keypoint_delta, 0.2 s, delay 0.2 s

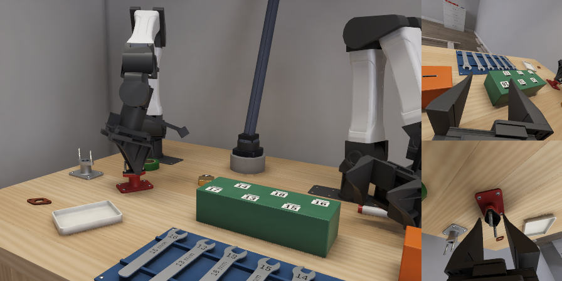R -175 269 837, -28 95 -15, 48 0 -88, 44. L 270 204 575, -84 15 -52, -54 -14 83, 75. Camera 319, 0 23 97, 100 -2 0

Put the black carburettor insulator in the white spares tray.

R500500500503500495497500505
